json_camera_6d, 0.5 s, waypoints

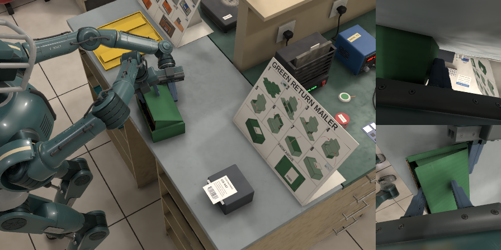R -140 -108 1694, 22 50 84, 91 -42 2, 50. L -51 -103 1764, 23 94 -26, 97 -20 13, 0. Base. Camera 2278, -1 -58 -82
{"right": {"position": [-0.140, -0.108, 1.694], "rotation": [-0.365, -0.756, 0.543, 0.906, -0.423, 0.018], "gripper": 0.050}, "left": {"position": [-0.051, -0.103, 1.764], "rotation": [-0.066, 0.279, 0.958, 0.971, -0.202, 0.126], "gripper": 0.000}, "base": [0.000, 0.000, 0.000]}

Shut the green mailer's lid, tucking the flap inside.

{"right": {"position": [-0.147, -0.096, 1.706], "rotation": [-0.364, -0.757, 0.542, 0.917, -0.393, 0.066], "gripper": 0.062}, "left": {"position": [-0.050, -0.102, 1.765], "rotation": [-0.066, 0.279, 0.958, 0.971, -0.201, 0.126], "gripper": 0.000}, "base": [0.000, 0.000, 0.000]}
